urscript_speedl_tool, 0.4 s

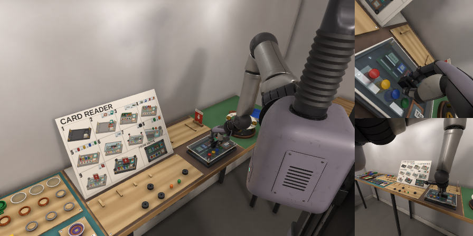R 215 681 903, -1 100 3, -65 -3 76, 9, tips 13 29 105, 21 50 105, 5 51 105, -8 36 47. Base. Camera 724, 3 52 85, 100 -6 0

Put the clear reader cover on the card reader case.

speedl(in_tool([0.000, 0.000, 0.002, 0.00, 0.00, 0.00]), a=5)
rq_move(215)
set_thumb([-0.006, -0.042, 0.011])
set_index([0.005, 0.024, 0.005])
set_middle([0.001, 0.022, 0.007])
set_ring([0.000, 0.000, 0.000])
set_base([0.000, 0.000, 0.000])
